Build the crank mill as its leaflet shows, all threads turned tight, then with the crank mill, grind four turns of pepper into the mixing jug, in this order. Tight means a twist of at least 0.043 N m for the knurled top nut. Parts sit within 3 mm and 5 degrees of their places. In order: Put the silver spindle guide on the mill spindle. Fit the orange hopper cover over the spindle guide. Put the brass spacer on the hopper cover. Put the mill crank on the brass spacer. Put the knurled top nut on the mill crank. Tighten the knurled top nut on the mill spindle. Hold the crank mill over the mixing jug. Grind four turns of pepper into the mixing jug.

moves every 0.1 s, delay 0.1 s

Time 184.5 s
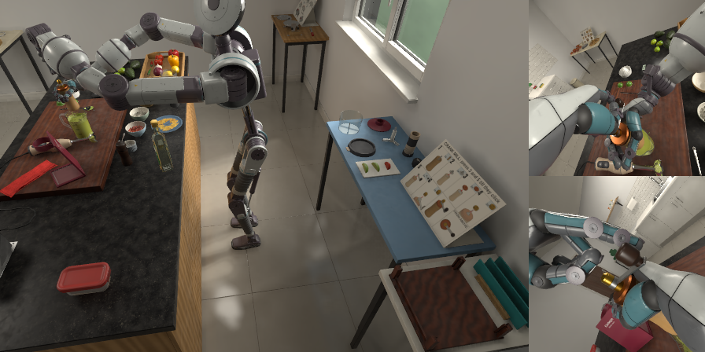C544 R250705602536499407407511464000t521553649i529571650m506557650e343661717 L249688616509599490572486432000t544404617i539361649m507450580e348668544

L535500497i502502500
L528500492i501504501
L518500493i501504501
L508501496i500503501
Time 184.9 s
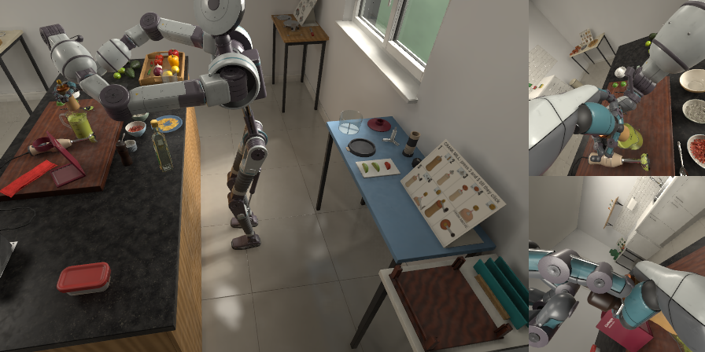C544 R250704601536499407407511464000t521553649i529571650m506557650e343661717 L262688614509599490572487432000t544404617i541361648m507450580e351673531

Li500503501
Li499503502
hold
L501495499i499504502
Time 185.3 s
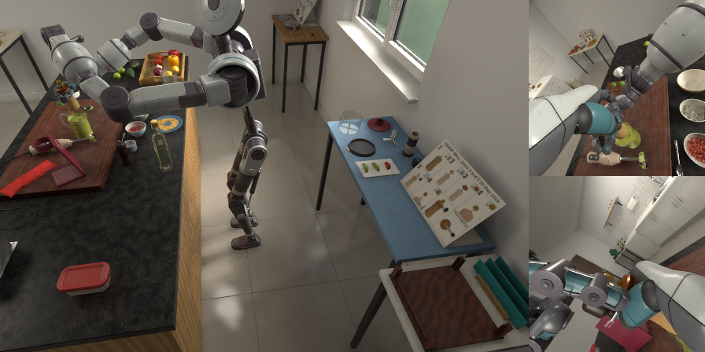C544 R250705601536499407407511464000t521553649i529571650m506557650e343661717 L263689614510599491572486432000t544404617i541362649m507450580e352674530

L500488499i499504502
L500479499
L501470499i499502501
R501500503 L507468492
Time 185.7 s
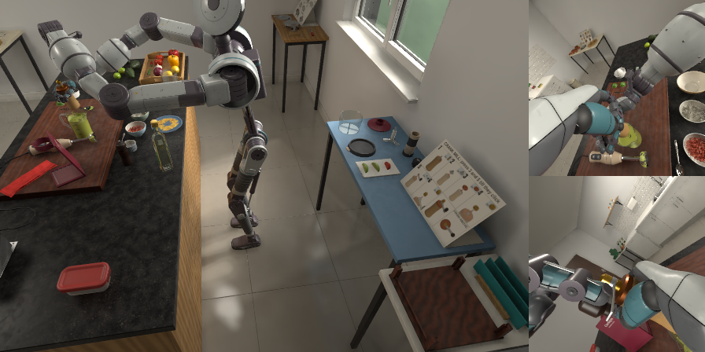C544 R250704601536500407407511464000t521553649i529571650m506557650e343660717 L263683614510599491572486432000t544404617i541365650m507450580e351671531

R502499508 L516474482i499500500
R505499515 L525483472i500498499e511497468
R507498522 L531488465e515501461
R509497530 L533490463e518503459
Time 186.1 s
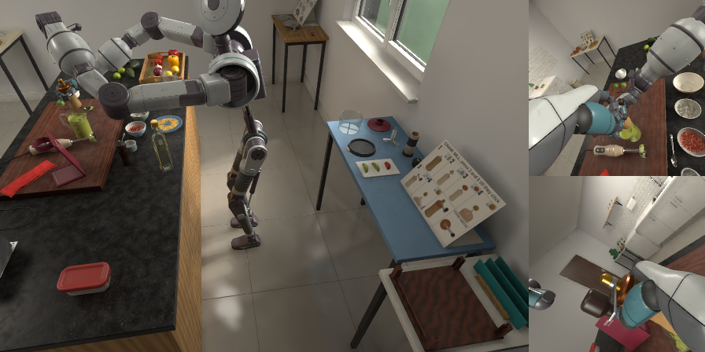C544 R251705606536499407407511464000t521553649i529571650m506557650e344660719 L270673606510599490572486432000t544404617i540365650m507450580e353667524

R511497538 L534491463
R511500543 L533492464
R511500544 L532492466
R510503542501499500500 L527493470
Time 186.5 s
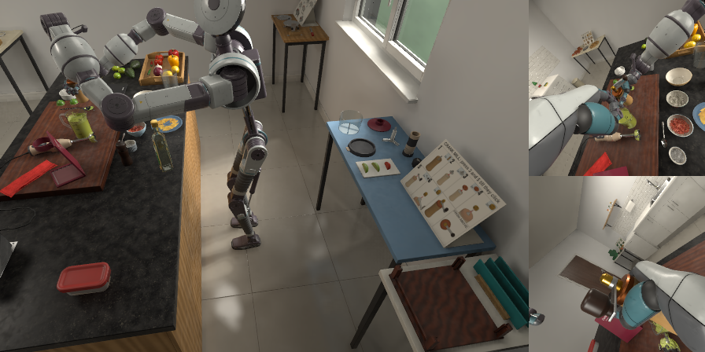C544 R255704622536500407407511464000t521553649i529571650m506557650e349658730 L284669590509599491572487432000t544404617i540364650m507450580e362669507

R511509539e515507525 L520495477
R510518534 L512498486
R507528529 L505499495
R504534522
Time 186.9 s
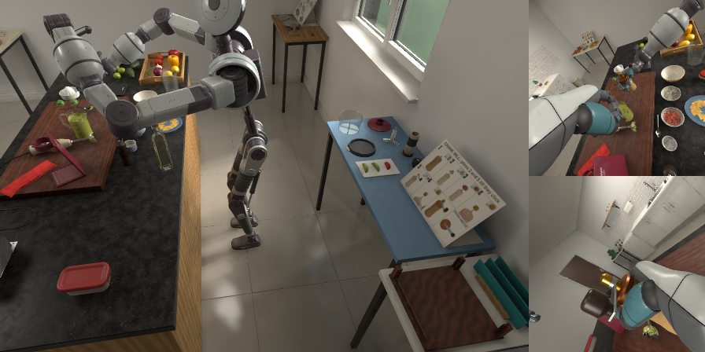C544 R259710638536500407407512464000t521553649i529571650m506557650e356661740 L292667582509599491572487432000t544404617i540364650m507450580e367670498

R503540514
R502542507
R501542502e493525490
R502540499e493522489
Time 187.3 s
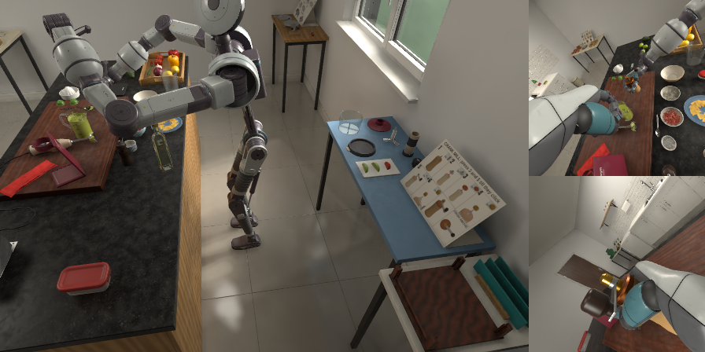C544 R260727643536500407408512464000t521554649i529571650m506557650e356671741 L292667582510599490572486432000t544404617i540364650m507450580e367670498

R502535499e493521490
R501529500e495518492
R500518500e497511495
R500509500e498506496
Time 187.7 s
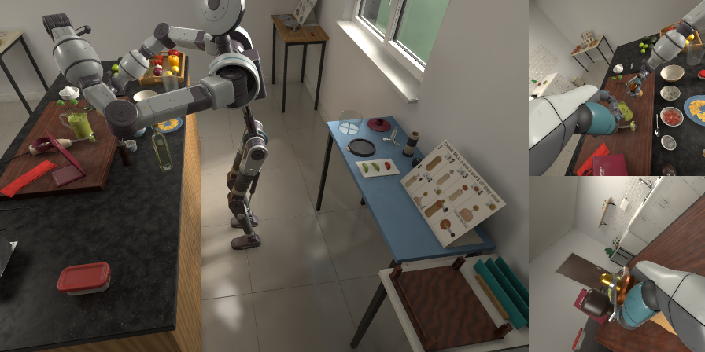C544 R260741643537500407408512464000t521554649i529571650m506557650e353680737 L292667582510599490572486432000t544404617i540364650m507450580e367670498

R501504500e499502499
hold
hold
hold
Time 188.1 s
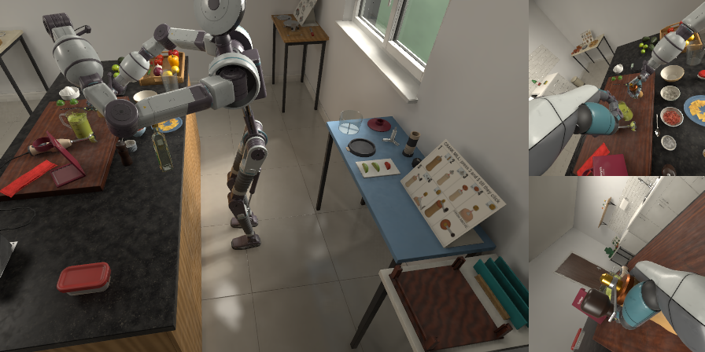C544 R260743643536500407408512464000t521554649i529571650m506557650e353682736 L292667582510599490572486432000t544404617i540364650m507450580e367670498

hold
hold
L501500500
hold
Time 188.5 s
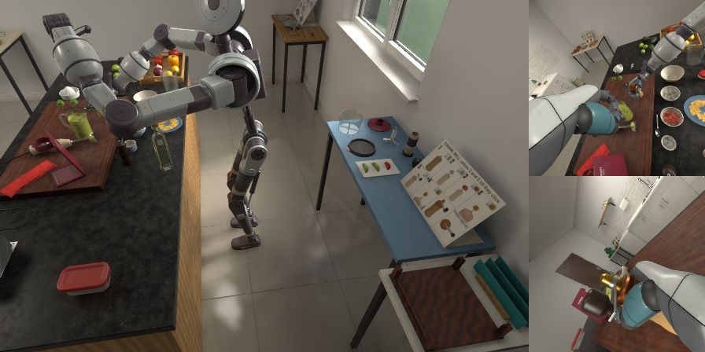C544 R260743643536500407408512464000t521554649i529571650m506557650e353682736 L292667582510599490572486432000t544404617i540364650m507450580e367670498

hold
hold
R501500501500500501500
R501501501498500502500
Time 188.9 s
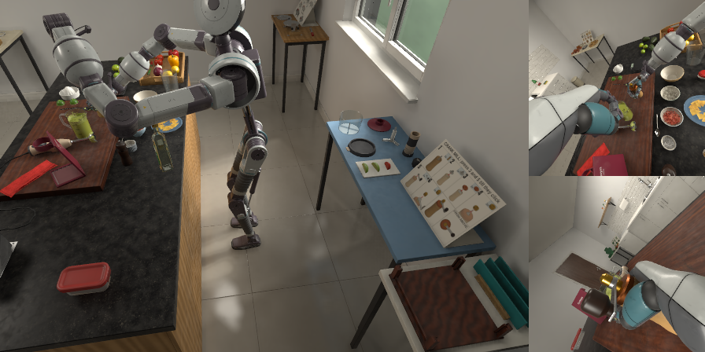C544 R260743643536500407407512464000t521554649i529571650m506557650e353682736 L292667582510599490572486432000t544404617i540364650m507450580e367670498

R501503501496500503500
R501504500495500503500
R501506500496500503500
R500506501497500503500
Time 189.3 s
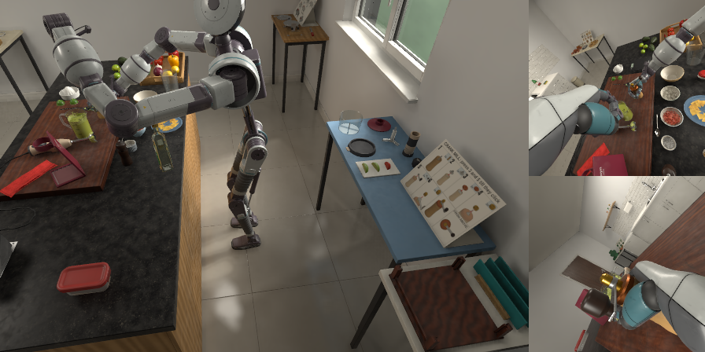C544 R260744643536495407407506463000t521554649i529571650m506557650e353686736 L292667582510599490572486432000t544404617i540364650m507450580e367670498

R501507500 L501499500
R501507500
R500505499500500500500
R500503499
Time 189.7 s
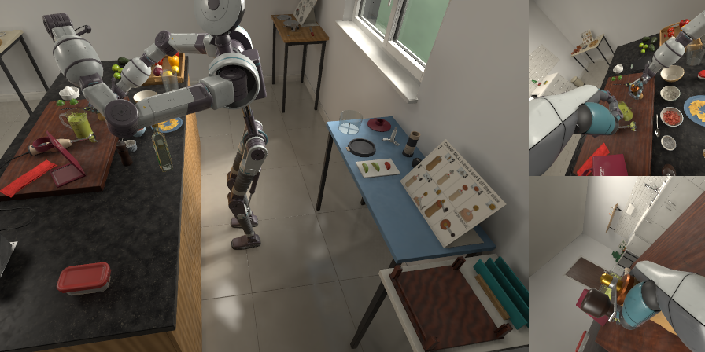C544 R260747644537494407407503463000t521554649i529571650m506557650e353690734 L292667582510599490572486432000t544404617i540364650m507450580e367670498

hold
hold
R500501500
R500502500
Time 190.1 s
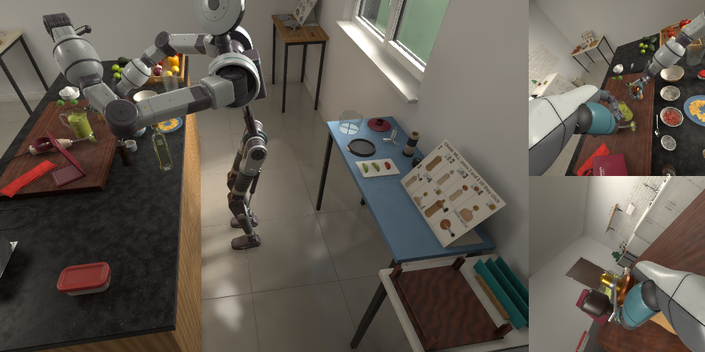C544 R260748644537493407407503463000t521554649i529571650m506557650e353691733 L292667582510599490572486432000t544404617i540364650m507450580e367670498

hold
R500503500
R500503500
hold
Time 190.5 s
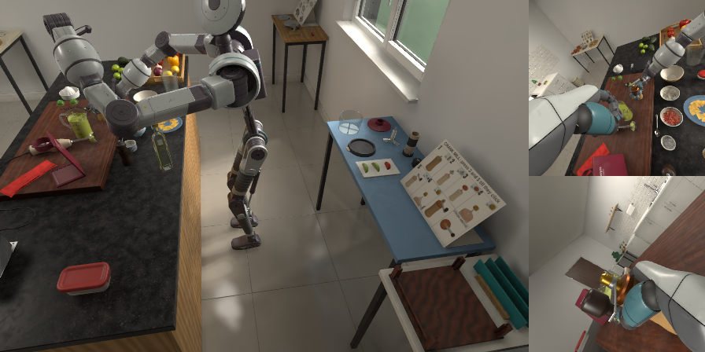C544 R260748644536494407407503463000t522553649i529571650m506557650e353692733 L292667582510599490572486432000t544404617i540364650m507450580e367670498

hold
R500503500499500499500t499508498i500497499m500498499
Rt499500500i499500500m500499500
Rt500499500i500501500m500501500
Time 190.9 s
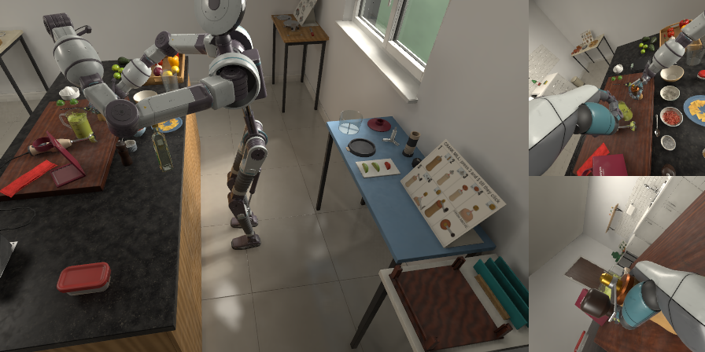C544 R260748644536494407407503464000t522553649i529571650m506557650e353691733 L292667582510599490572486432000t544404617i540364650m507450580e367670498

hold
Rt499500500i501500500m500502500
Rt499500500i500501500m500502500
Rt498495500i500505500m500507500
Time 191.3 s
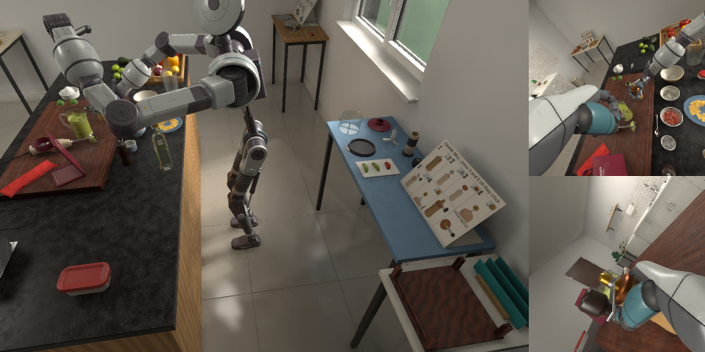C544 R260749644536494407407503463000t523551650i530573650m506558650e353692733 L292667582510599490572486432000t544404617i540364650m507450580e367670498

Rt498485502i500515503m500512501
Rt498477503i500524504m500524504
Rt499479503i500524503m500526504
Rt500484502i500516501m500521503
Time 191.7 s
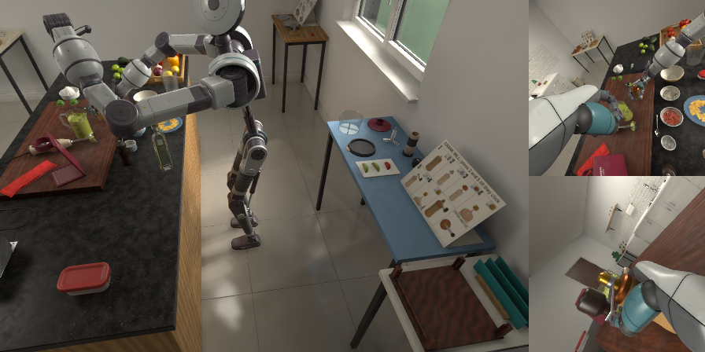C544 R260749644536493407407503463031t521533652i529593654m506577653e353692733 L292667582510599490572486432000t544404617i540364650m507450580e367670498

Rt501488501i500510500m500516501
Rt501489500i500509500m500513500
Rt500488500i500510500m500513500
Rt500488500i500511500m500512500
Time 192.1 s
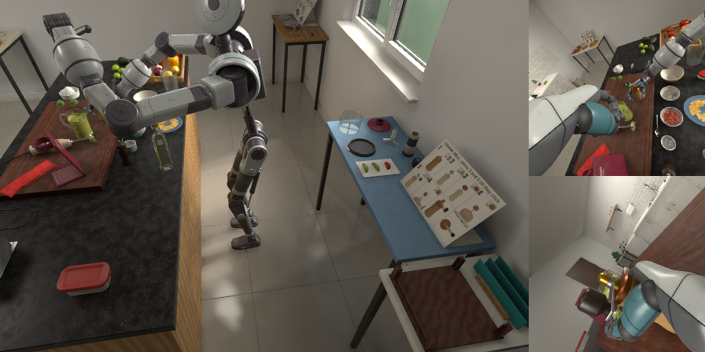C544 R261749644536493407407503463065t521518653i530608654m506599654e353692733 L292667582510599490572486432000t544404617i540364650m507450580e367670498

Rt500492500i500507500
Ri500502500
Ri500499500
R499500502i500497500
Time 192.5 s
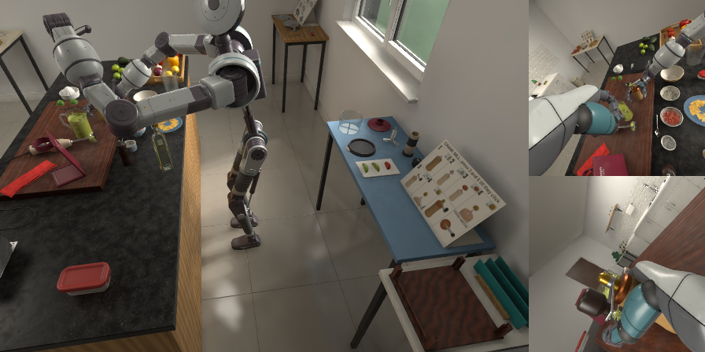C544 R260749644536493407407503463084t521508653i530616655m506608654e353692733 L292667582510599490572486432000t544404617i540364650m507450580e367670498

R498501504i500497500
R496502510i500497500
R494502517i500497500
R491502526i500497500
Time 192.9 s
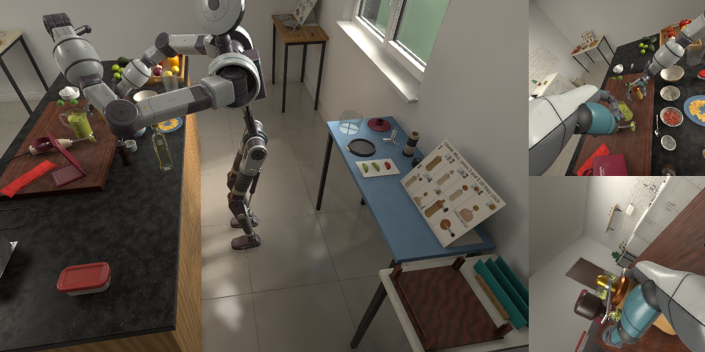C544 R259749646536493407407503463082t521508653i530613654m506608654e353693733 L292667582510599490572486432000t544404617i540364650m507450580e367670498

R487502533i500497500e497507493
R485503538i500497500e496510490 L500500500
R484501540e496513488
R484502541e496518485
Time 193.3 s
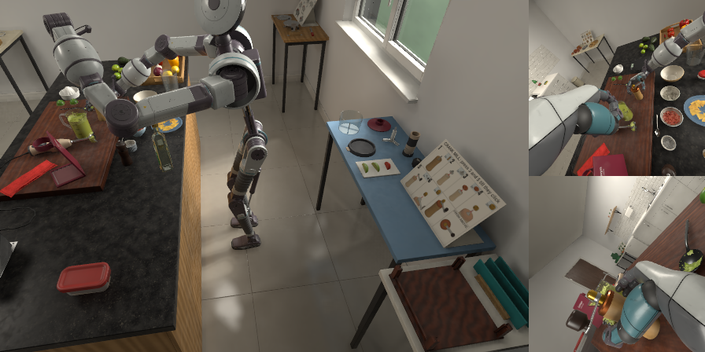C544 R254750661536493407407503463081t521508653i529609654m506608654e352695731 L292667582510599490572486432000t544404617i540364650m507450580e368670498

R484499542e494523481
R488496539e496522482
R495492535e499513492
R503486529e504496510
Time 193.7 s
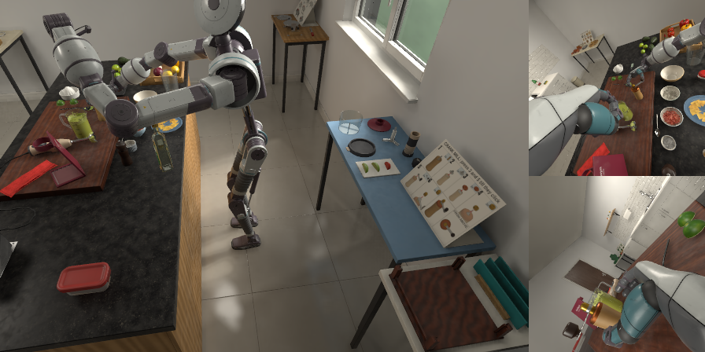C544 R248750678537494407407504463080t521508653i529609654m506608654e351703724 L292667582510599490572486432000t544404617i540364650m507450580e368670498

R512482524e509479529
R515482517e511474533
R512486511e509480525
R507492505
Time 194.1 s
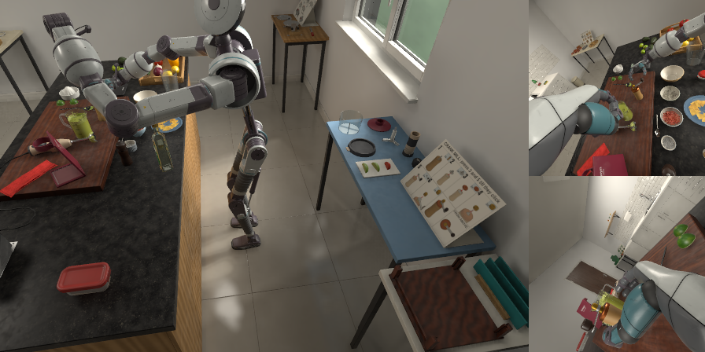C544 R252743687536493407407503463080t521508653i529609654m506608654e354697733 L292667582510599490572486432000t544404617i540364650m507450580e368670498

hold
R500499500
hold
hold
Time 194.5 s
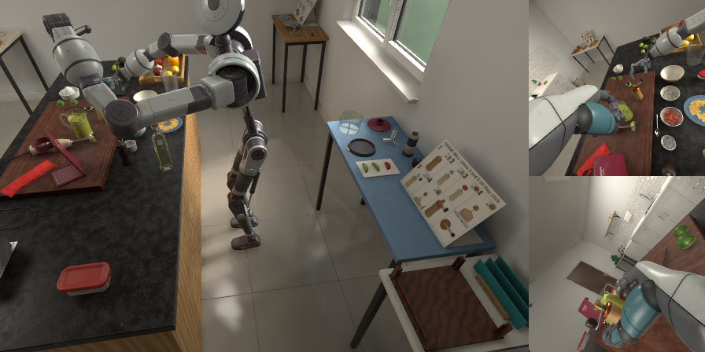C544 R253741688536493407407504463080t521508653i529609654m506608654e355694737 L292667582510599490572486432000t544404617i540364650m507450580e367670498

hold
hold
hold
hold
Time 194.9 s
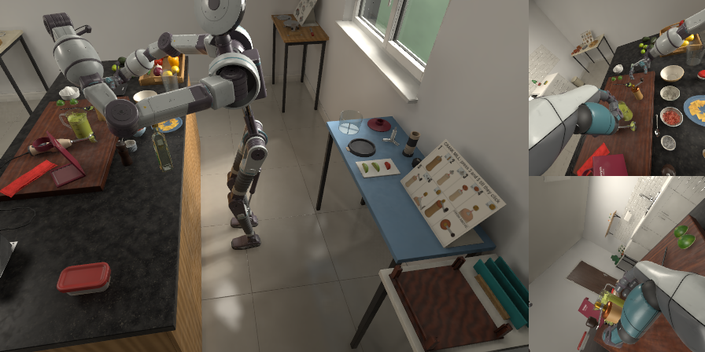C544 R254741688536493407407503463080t521508653i529609654m506608654e355694737 L292667582510599490572486432000t544404617i540364650m507450580e367670498

hold
hold
hold
hold
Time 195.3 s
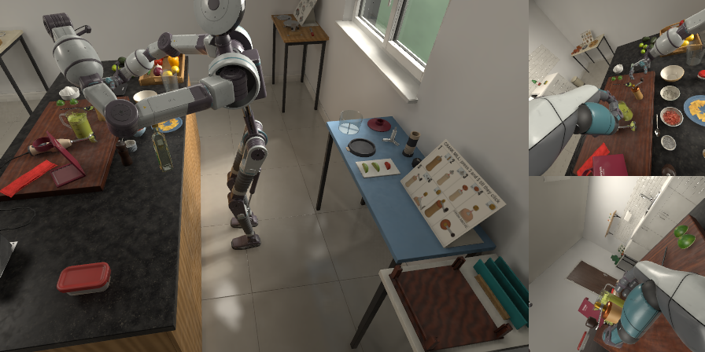C544 R253741688536493407407503463080t521508653i529609654m506608654e355694737 L292667582510599490572486432000t544404617i540364650m507450580e367670498

hold
hold
hold
hold
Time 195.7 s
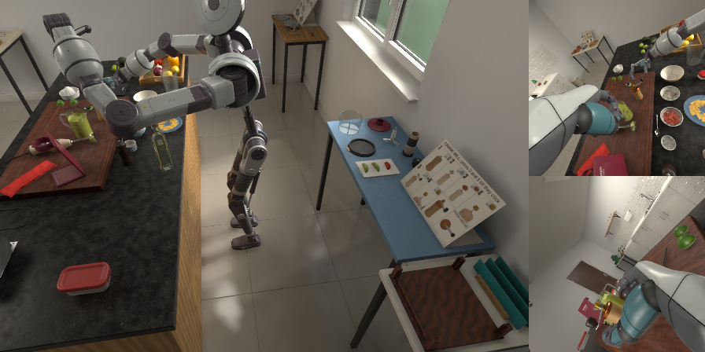C544 R253741688536493407407503463080t521508653i529609654m506608654e355694737 L292667582510599490572486432000t544404617i540364650m507450580e367670498

done
